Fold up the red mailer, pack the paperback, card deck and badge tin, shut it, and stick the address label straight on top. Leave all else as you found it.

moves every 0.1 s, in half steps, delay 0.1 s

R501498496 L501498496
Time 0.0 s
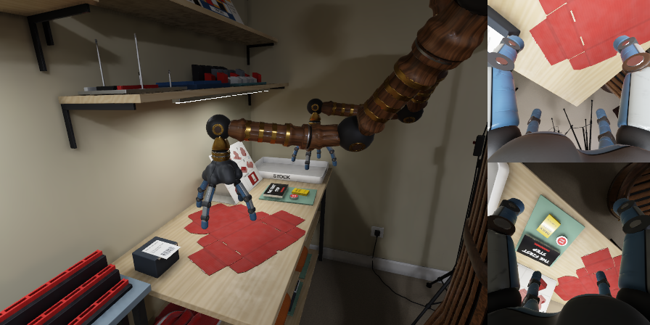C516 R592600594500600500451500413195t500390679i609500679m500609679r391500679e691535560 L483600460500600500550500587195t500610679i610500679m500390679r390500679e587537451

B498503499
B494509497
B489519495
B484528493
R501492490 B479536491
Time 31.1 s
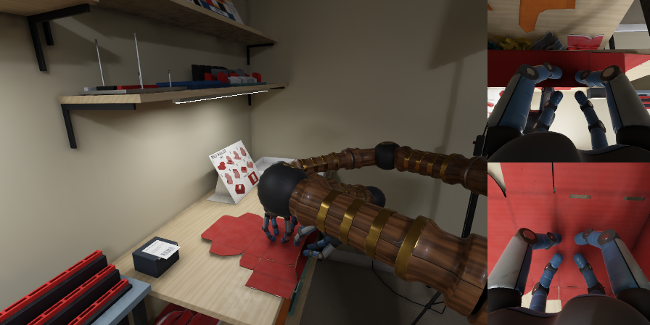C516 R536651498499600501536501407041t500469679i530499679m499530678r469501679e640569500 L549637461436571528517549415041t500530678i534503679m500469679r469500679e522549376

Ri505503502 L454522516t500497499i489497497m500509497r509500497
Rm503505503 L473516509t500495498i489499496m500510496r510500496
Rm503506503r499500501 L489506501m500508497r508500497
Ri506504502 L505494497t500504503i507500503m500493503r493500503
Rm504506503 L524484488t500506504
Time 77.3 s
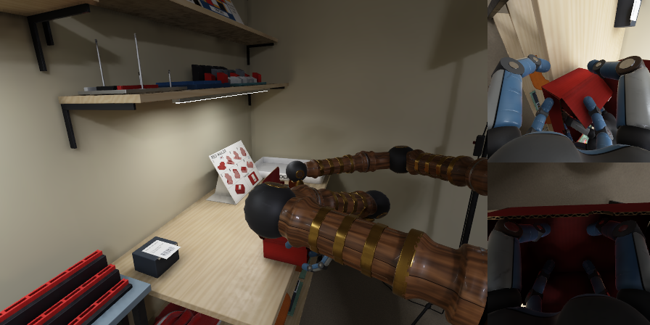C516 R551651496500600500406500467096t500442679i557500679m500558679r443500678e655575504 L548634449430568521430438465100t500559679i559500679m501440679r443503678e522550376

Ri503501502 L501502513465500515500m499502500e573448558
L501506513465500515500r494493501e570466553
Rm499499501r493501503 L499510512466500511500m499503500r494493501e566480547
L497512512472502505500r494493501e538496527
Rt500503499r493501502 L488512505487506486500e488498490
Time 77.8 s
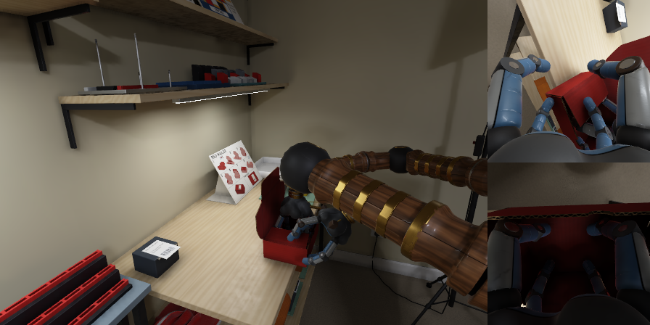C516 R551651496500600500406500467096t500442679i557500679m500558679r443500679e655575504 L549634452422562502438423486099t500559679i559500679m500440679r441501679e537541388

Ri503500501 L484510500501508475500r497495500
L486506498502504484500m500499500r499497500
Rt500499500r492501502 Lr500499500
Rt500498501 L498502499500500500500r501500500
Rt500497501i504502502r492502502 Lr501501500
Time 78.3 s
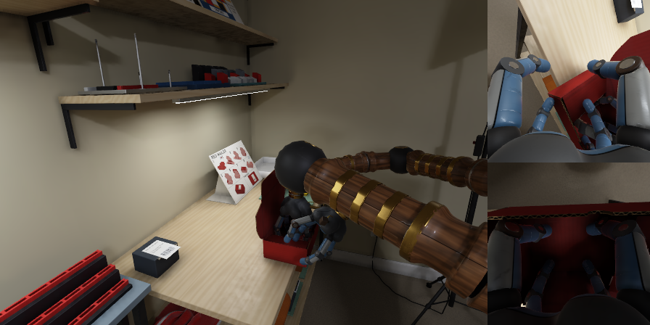C516 R551651496499600500406499467092t500445678i557499678m500557679r443499678e655575504 L547636453429571502429430492098t500559679i559500679m500441679r438497679e533540384

Rt500496501 Lr502501500
hold
Rt500495501m500501500r492503503 L496502499r502500500
L492504500501502490500r502500500
Rt500494502 L486508498504504476500
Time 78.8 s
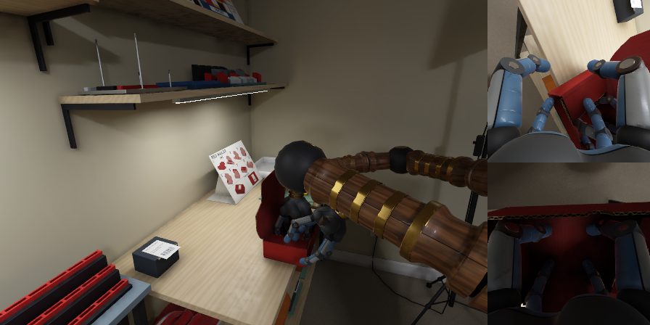C516 R551651496499600500406499467093t500445678i557499678m500557679r443499678e655575504 L547636453430572503429430492099t500559679i559500679m500441679r440499679e531540382

Ri504502503r491503503 L482510497507506467500
L482510499508508463500
Rt500495501 L480508499508508463500
Rt500495501 L482510499508506463500e440518432
Ri505503502 L485512500504500464500r501500500e453526445
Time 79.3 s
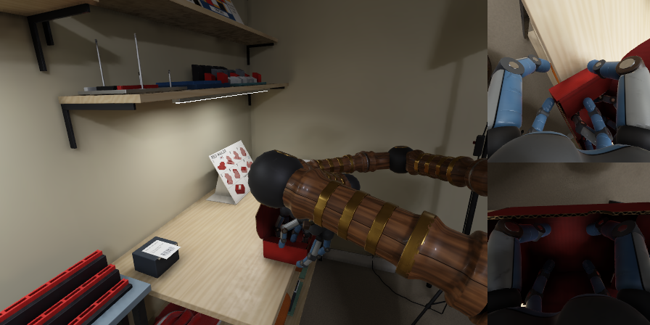C516 R551651496500600500406500467096t500442679i557500679m500558679r443500679e655575504 L544638453456589513410457493099t500559679i559500679m500441679r441499679e514542365

Rr490503502 L489510501497490466500e467530462
L494512500495484467500
Rt500497500 L498516499494480469500
L502526499496478478500r501501501
Ri506503501 L507538496497478487500
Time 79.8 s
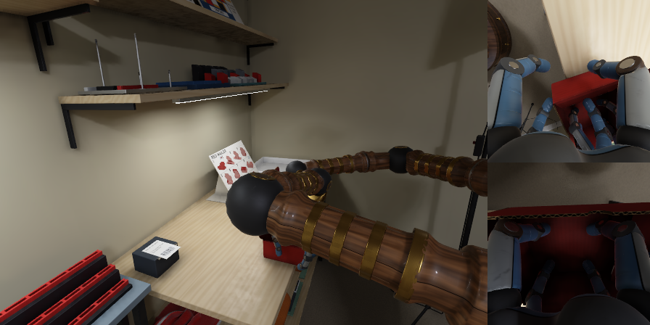C516 R551651496500600500406500467097t500441679i557500679m500558679r443500679e655575504 L544642453483598508403485482099t500559679i559500679m500441679r440499678e508551358

L508542494498484493500r502502500
Rt500499501 L503540490497490495500r503502500e501524504
Rr489503503 L498530483498486493500e495514495
Rt500499500 L497516474500478494500r503502500e490508485
Rt500499500i506502502 L496504470501478498500r505503500e488506482
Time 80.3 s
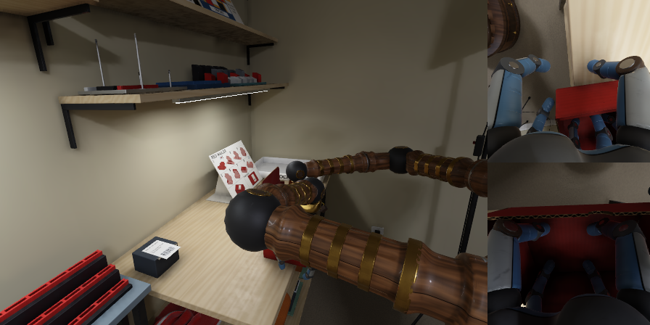C516 R551651496500600500405500467098t500441679i557500679m500558679r443500679e655575504 L546650451489599506406491468099t500559679i559500679m500441679r436497679e507555357

L493502471498482499500r510506499e490508485
Rt500500501 L492498477498488499500r516507499e493498488
Rr488502502 L490490483r521513498
L491484487498496501500r525517497
Rm499499500 L492482490499498504500r528519496
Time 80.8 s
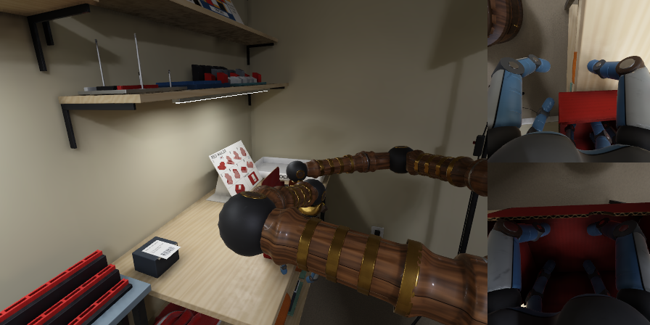C516 R551651496500600500405500467097t500442679i558502679m500559679r443502679e655575504 L545649448489599506409492459099t500559679i559500679m500441679r427488680e505554354

Rt500499500i505500502r488500502 L493488488r529519495
Ri505499502m499499500 L494494490r529518494
Ri503498502m499499500r488498503 Lr530518494
Ri502497502r488497503 L494498490r530516493
Ri502496502r488496503 Lr531517492
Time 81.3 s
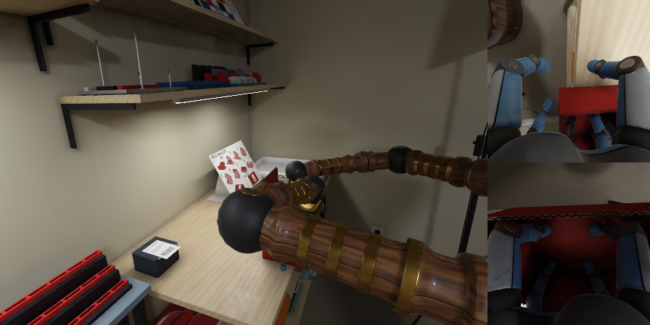C516 R550651495499600499406499467095t500443679i560503679m499558679r442503678e655575504 L545647447488599506408491461099t500559679i559500679m500441679r433493680e505553354

Ri501495502 Lr532517492
Rm501500500r488495503 Lr534518491
Ri500494502r488495503 Lr535519490
Rr488494503 Lr535519490
Ri499494502 Lr536520489
Ri497493501r488494503 Lr533520489
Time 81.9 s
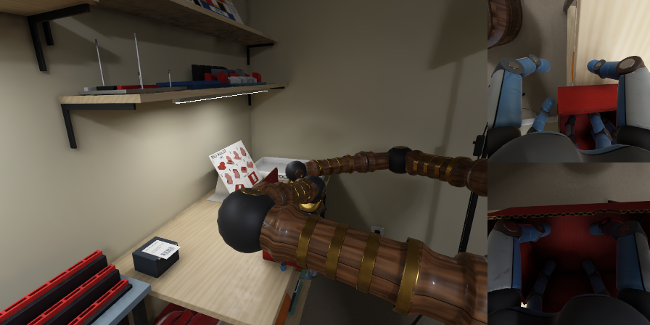C516 R550651495499600499406499467096t500442679i562502679m500558679r442502678e654575504 L545647447488599506408491461099t500559679i559500679m500441679r438495679e505553354

Ri496493501r488493503 L493500488r533521489
Ri494493501 L494512484498490499500r533522488
Ri493492500 L495522480499484498500r533522488
R507530506i492492500r488493503 L494524476496484499500r533523488
Ri491492500r488492503 L492520475494486498500
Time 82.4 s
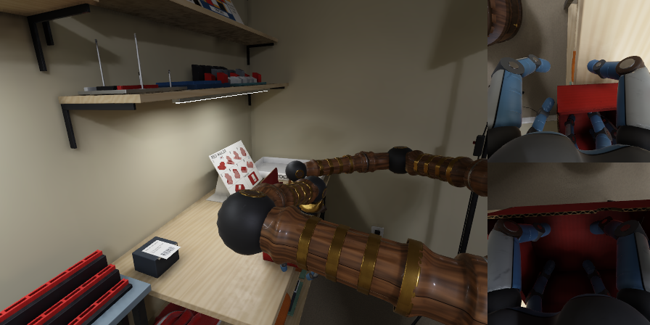C516 R550651495499600499406499467096t500442679i562501679m500558679r442502678e654575504 L546648448488599508410493458099t500559679i559500679m500441679r438496678e504554353

Rt500499501i492493500 L490514476492490498500r535524488
Ri491493500 L490504476492492500500r536525488
L488498476491492502500r537525488
Ri491495500r487492504 L487494478493492502500r538526487
Ri491495499 L490494483496492501500r538525487
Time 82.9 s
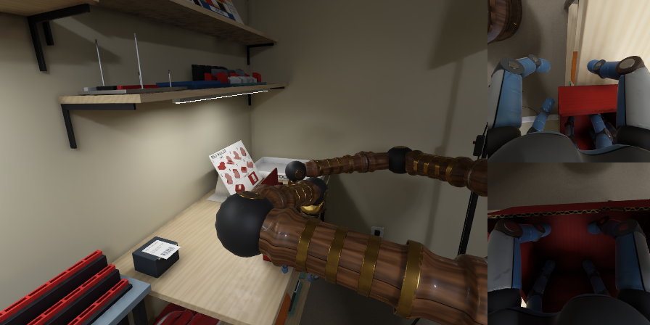C516 R550651495500600499406499467096t500442679i560498679m500558679r443501679e654575504 L546647446488599507410492458099t500559679i559500679m500441679r439498678e504554353

Rr487491503
Ri492497500
Ri494499500r486491503 Lr532521488
Lr531520488
Rt500498500i496500500r486492502 Lr530519488
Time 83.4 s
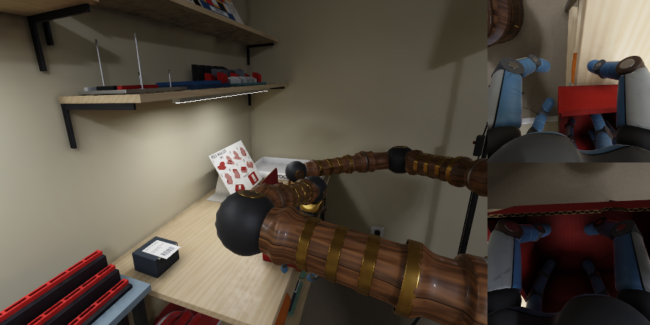C516 R550651495499600500406500466095t500443679i555497678m500558679r443500679e654575504 L546647446488599506410492458099t500559679i559500679m500441679r443503679e504554353

Ri497501501r485492503 Lr530519488
Ri498501501 Lr529518488
Ri498502501 L492500485r529518489
Ri499502501r485492502 L489512487498498499500e497500495
Ri499503501 L489522487496504499500r528517489
Ri500503501 L491522489494506498500
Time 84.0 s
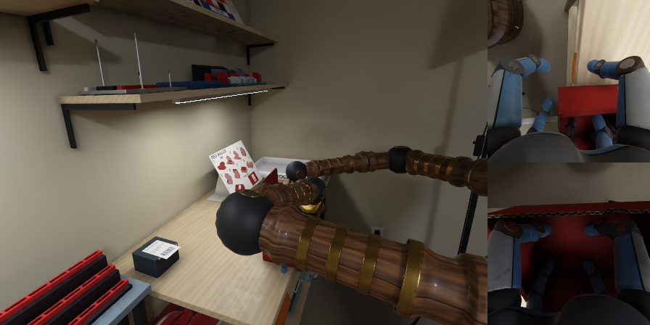C516 R550651495499600500406499466095t500443679i555498678m500558679r443500679e655575504 L545648446489599506408492462099t500559679i559500679m500441679r445504677e504553353

Rt500497501r485492502 L493516494494504498500r525515491
R505528505i501504502 L501492504493506496500r523514493
R503528503i502504502r484492502 L506460514493508496500r520513494
R504528501 L505424512494502492500r517507495e508470508
R502528499t500497501i503505502r485494502 L498404501498498491500r510502497e499458489
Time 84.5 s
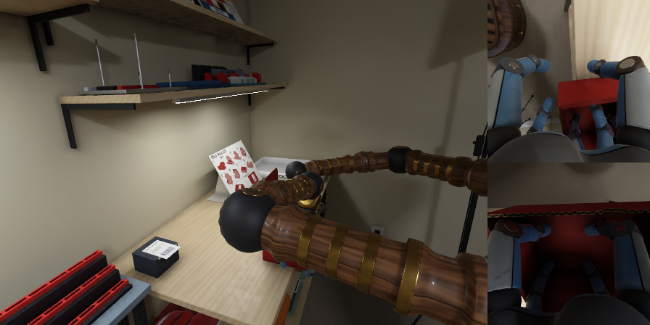C516 R550651495499600500406500465095t500442679i555497678m500557679r442498679e654575504 L547640449493600503405494471099t500559679i559500679m500441679r457514675e506551355

Ri504506502 L485426494510496488500r504499499e479480457
Ri505507502 L475462491521496483500r496497501e462512429
Ri506507502r487496502 L469490491530496481500r483492505e456532413
Rr488497502 L469504491532496482500r481490505e457548407
Ri507508502m500501500 L471510492534498482500r485490503e462558404
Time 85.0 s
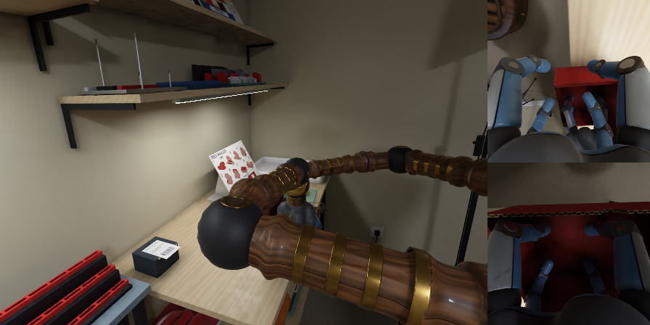C516 R550651495500600500406500465095t500442679i554497678m500557678r440498679e654575504 L541630448507597523406514469099t500559679i559500679m500441679r448507678e497554336

Ri508509502m500501500r489498502 L471512492534498482500e468564404
Ri509509502m500501501e501518498 L472514490534496482500e477572404
Ri509509502m500501501 L474518491531496484500r499499500
Ri510509502r490499502 L485532496520498489500
Rt500497500 L496542501507500496500
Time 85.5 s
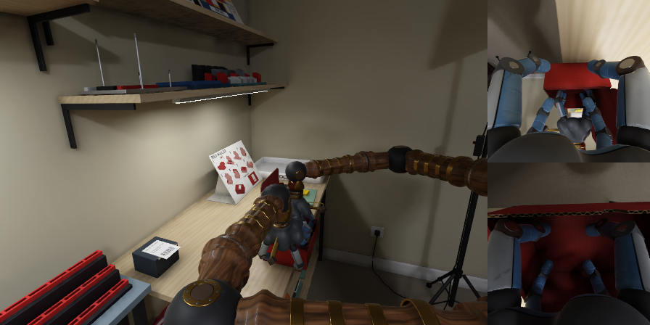C516 R550651495500600501406500465095t500442679i555500678m500557679r440498679e654574504 L535634447518586548410534473099t500559679i559500679m500441679r441501679e491568316

Ri510507502m500502501r491500502 L501540502
L500532500
Ri510506503r492501503 L501522498
Ri510505503 L500518500m503502501
Rt500502500i500500501m500497500r501502500 Lm505503501
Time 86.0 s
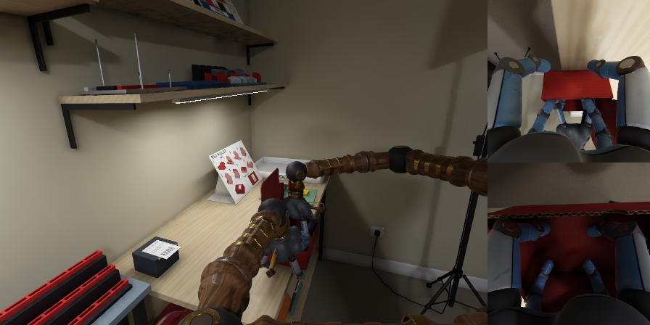C516 R550651495499600501406500466098t500440679i556502678m500558679r440498679e654575504 L535640447520584550410537475101t500559679i559500679m496438678r439499678e492577312

Rt500506499i493499499m500492498r508502498 Lm506504501
Rt500509498i490498498m500488497r512502497 Lr503502501
Rm500490498 Lm507505501r503503501
Rt500506500i493498500m500497500r506500500 L500510500t500499500i499500500m505504501r503502501
Rt500504500i500499501m500503501r501499501 L501492498t500498500i497500500m503503500r503502500e498478508
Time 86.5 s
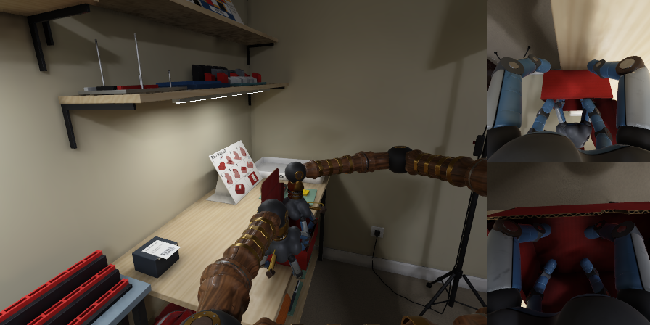C516 R551651495501600500406501467085t500443678i549500677m500548676r450501677e654575504 L535640447521584551411537475101t500559679i559500679m498438679r440498679e492577312

Rt500503501i503500502m500504502r498499502 L500470494t500493499i490500498m502510498r510502498e496466505
Rt500502500i505500501m499505502r496499501 L497456482497500503500t500489498i483500496m501517496r516501496e495466488
R502522499t500501500m499506502 L490454468t500502500i503500500m500501500r499500500e495466474
R499504498499494504500i506500501m499507502r495499501 L485460458499500504500t500506501e496474463
R493486496499490502500t500500501i506500502r495499502 L482466453496500505500m500492502e496474462
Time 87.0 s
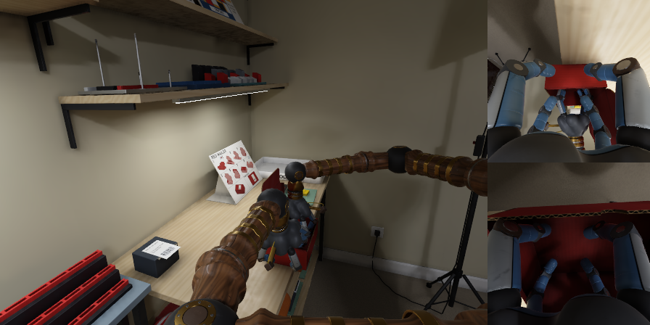C516 R550651495501600500406501466086t500444678i552500677m500550677r448500677e654574504 L532630441518585549410534474091t500556678i554500678m500446678r446500678e490569306

R479482500r496500502 L478470461495498511500e497460474
R467484507501498502500t500498501i504500501m500504501r496500501 L475472472495496517500
R463490513t500499500 L476478483495496519500
R476496510 L486490492494498513500
L496500499
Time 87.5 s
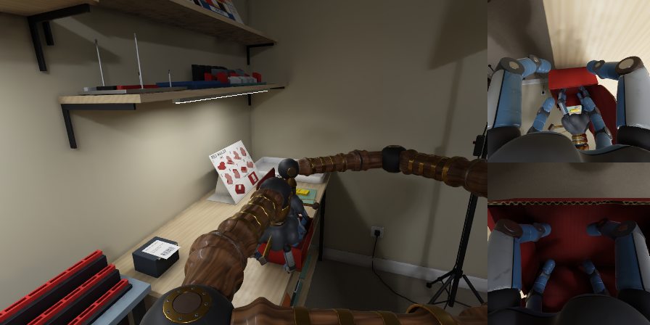C516 R543648497500600500407500463095t500442679i557500679m500557679r443500679e647573502 L525624434506589546407521470096t500558679i558500679m500442679r443500679e490558303

Rm500501500
hold
R501498498t500499500i501500500m500502500r499500500 L501498498t500502500i501500500m500498500r498500500
R482498505t500498500i502500500r498500500 L489492495498496508500
R457498513 L474484489493490517500t500501500
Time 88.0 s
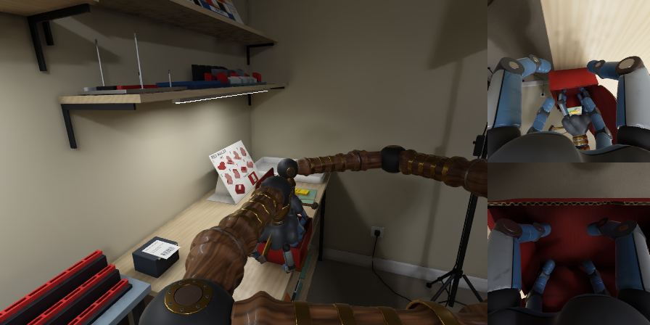C516 R541648498500600501407500463097t500441679i558500679m500558679r442500679e646573502 L524624434503589545407518469098t500559679i558500679m500441679r442500679e490556303

R448498517r499500500 L470482490492490521500
R454498516500500500500m500501500 L473486493492494523500
R479502509 L476488496494496523500
R505506497 L478486496494496521500
R514514494e506506502 L479486494494494521500
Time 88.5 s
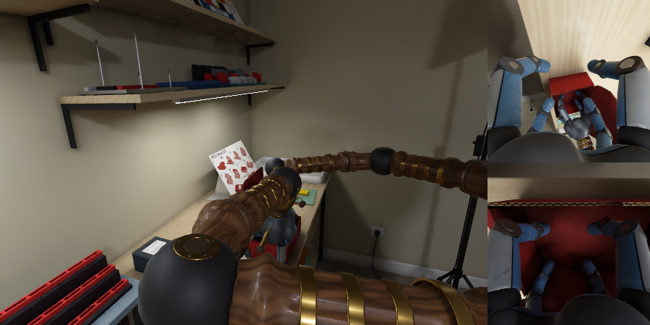C516 R533649501500600500407500463099t500441679i559500679m500559679r441500679e637574499 L515620432482591538407497462099t500559679i559500678m500441679r441500679e492545308

R510526494e502514499 L477488494494494521500
R505522495e497516497 L483492495496496515500
R503518497e495512496
Re495512496
hold
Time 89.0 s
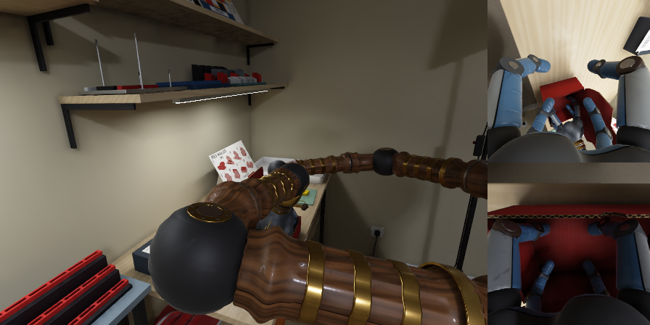C516 R534651501499600500407500463099t500441678i559500678m499559678r440500678e638575499 L511618431471589535409486460099t500559679i559500678m500441679r441500679e493540311

hold
Rt500500501i501500502r501500501
hold
Rm501501501
L502500499
hold
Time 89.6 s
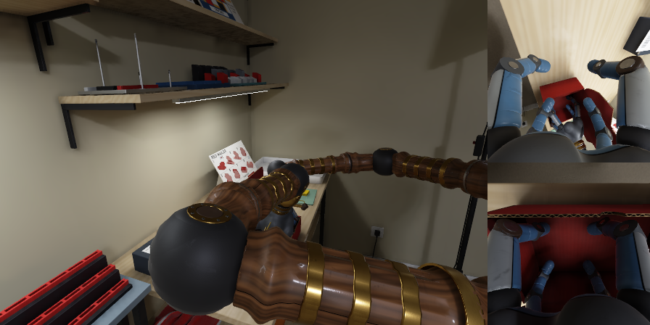C516 R534651501500600500407500463098t500441679i559500679m500559679r440500679e638575499 L511618431471589535409486460099t500559679i559500678m500441679r441500679e493540311

Ri502500502
Rm502501501r501500501
Rr502500501 L488498505
Rt500501500 L455498519e500502506
L426500529e500506508
Rm501502500 L414500532e499516512
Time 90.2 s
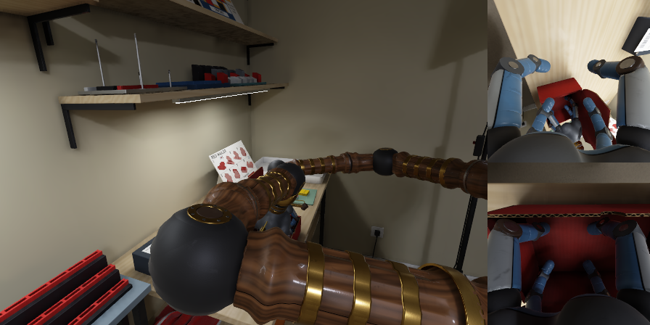C516 R534651501499600500407500463098t500441679i559500679m500559679r441500679e638575499 L505618434471589535410486460099t500559679i559500678m500441679r441500679e493540312

Rt500500499 L425498537500498500500e499518518
Ri502500501m501502500r501500500 L454498547e503514540
L489498555e506512552
Ri503500501 L523498552e510506555
L546498536e510502546
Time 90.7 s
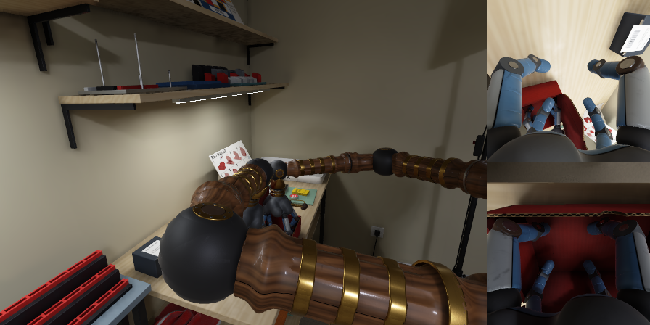C516 R533651501499600500407499463099t500441678i559500679m501559679r441499679e638575499 L492618447471590534410486459099t500559679i559500678m500441679r441500679e494543322

Rr501501500 L563498505e506494522
L570498486
Ri502501502 L572498495
L570502515498502499500
Ri503501502m500501501r502501501 L564508538494502500500r501496500e522498570
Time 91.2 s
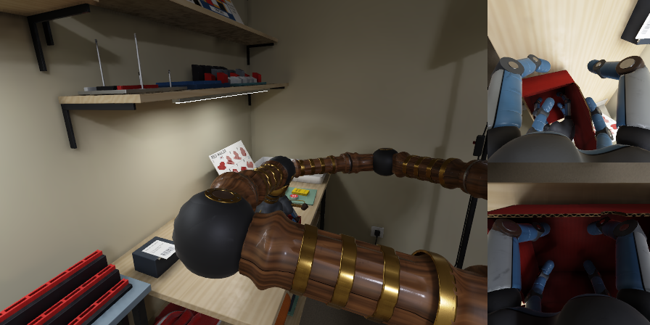C516 R534651501499600500407499463099t500441678i559500678m500560679r440500678e639575500 L509618449470589534410486459099t500559679i559500678m500441679r441504679e496541329

L552514558491500504500
Ri504501502 L531522569488500505500r498494500
L508526569488500505500r497493500
L484524558491500504500r496495501
Rm499500500r502501501 L469520543e519522545
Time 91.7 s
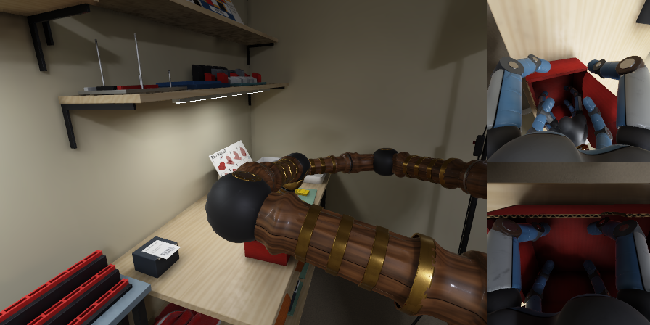C516 R534651501499600500407499463099t500441678i559500679m501560679r441500679e638575499 L517623464467591526411480459099t500559679i559500678m500441679r443498678e505544351

L458518530499500502500e510516524
L459512522
L472506513r498502500
L486502506
Rm498499499 L491502502r496504500
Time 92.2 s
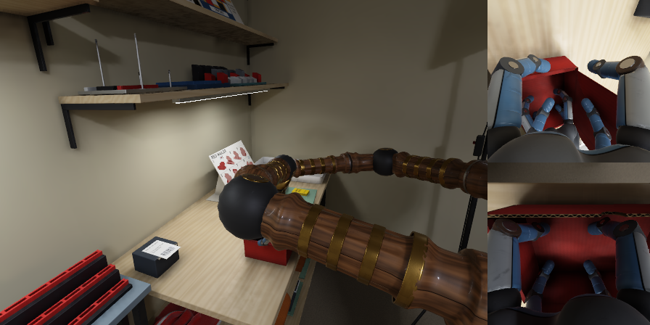C516 R534651501499600500407499463099t500441678i559500679m501560679r441500679e638575499 L509627471467591525411478460099t500559679i559500678m500441679r443496678e506547354

Ri504500501 L499500498r495504501
Rr502501500 L516496488r494505501
Rm501500500 L537488477502500499500r494505501
L560482465505500497500r495505501e493482481
R502508492r501500501 L565480462505500497500
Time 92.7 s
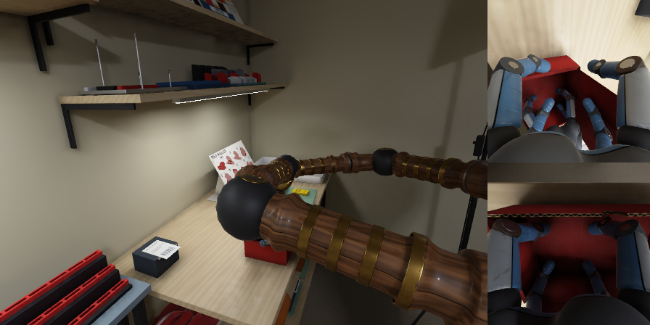C516 R534651501500600500407500463098t500441678i560500678m499559678r441500679e638575499 L514625469467590527411479460099t500559679i559500678m500441679r439500679e505545351

R500482485 L549484472501500496500r499502500
R498450479500498500500i504499502e490474499 L531490484495500495500r501500500
R498418479i499500500r500500499e494458500 L522490489495500495500
R507404483i497500499r499500499e498454501 L522488487495500495500r503498499
R524406488e511456505 L522490487495500495500e502504507
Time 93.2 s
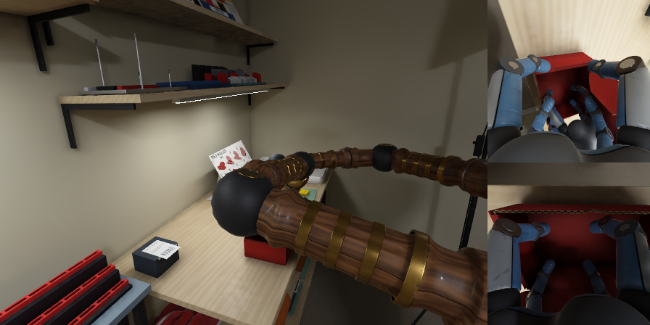C516 R533638497500600500407500462098t500441678i562500680m500559678r442500679e639566500 L525622463470592526410482460099t500559679i559500678m500441679r438502679e505542350

R545418494e530462510 L522492489497500495500e503502505
R570438494e558472516 L524492490497500495500r501499500
R588454506 L521490491497500495500
R584466536 L521492491495500495500
R567474564e559492510 L521492491495500495500
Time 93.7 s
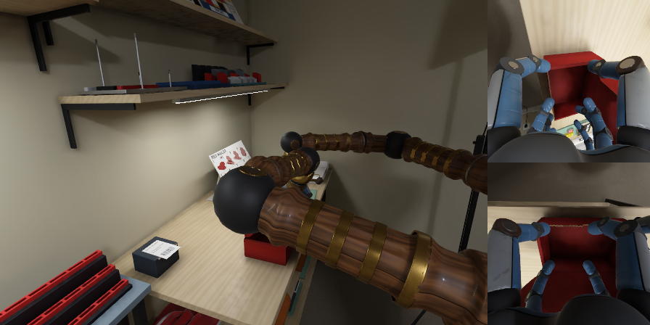C516 R550620498499600501407499462098t500441678i560500679m500559678r441500679e657559505 L531620461474594523409485460099t500559679i559500678m500441679r441500679e505542351

R554484583e538494506 L524494496494500492500
R543488593e528500504 L523494506492500490500
R536492595499500504500e532506503 L521498522489500487500
R530492595501500513500e534508503 L515498535489500487500
R517498588500500523500 L514502541489500489500
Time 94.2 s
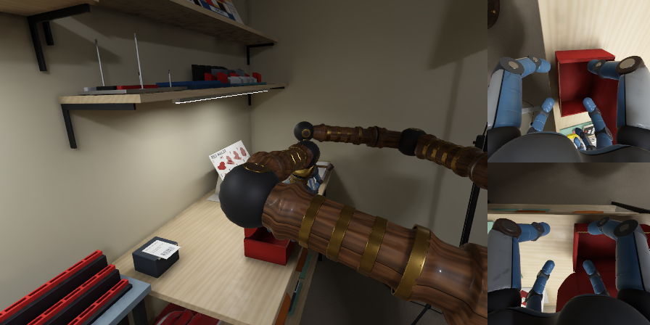C516 R563616523497600499408496462098t500441678i560500679m500559678r441500679e670558506 L537619464484597516408491461099t500559679i559500678m500441679r441500679e509543358

R504500574499500533500 L513502543487500488500
R496504561500502537500 L513502543489500487500
R489506553500502537500 L511504542489500487500e542520557
R487506548500500537500 L509504542489500489500e549518561
R489506540499500535500 L510502538490500491500e549522555
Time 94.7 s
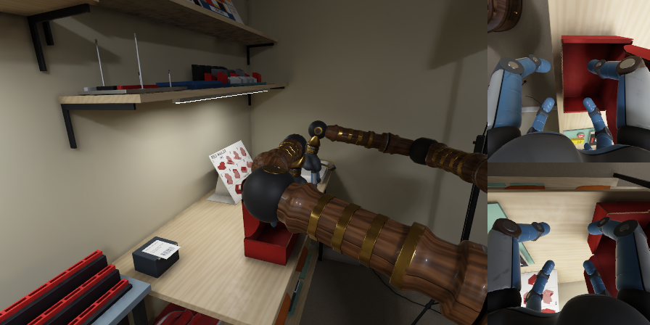C516 R562617542466594497413468463098t500441678i560500679m500559678r441500679e682572506 L541620477497600503408498462099t500559679i559500678m500441679r441500679e520549374

R496504522500502521500 L507502519495500495500e530514533
hold
R498494493
hold
hold
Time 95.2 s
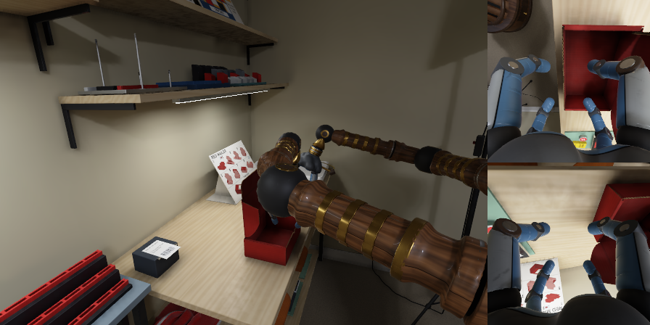C516 R560618547455589497418457463098t500441678i560500679m500559678r441500679e685576505 L542620480500600500407500462099t500559679i559500678m500441679r441500679e523550377

Ri499500500r501500500 L470516512m500501500r501500500
Rt500501500i496500499m500497500r503500500 L439534525t500498500i497500500m500503500r503500500
Rt500506499i490500498m500491498r509500498 L436548522t500494499i491500499m500509499r509500499
Rt500501500i497500500m500498500r502500500 L450560515t500499500i498500500m500502500r502500500e518536517
Ri502500501m500502501r498500501 L470574504i502500500m500498500r498500500
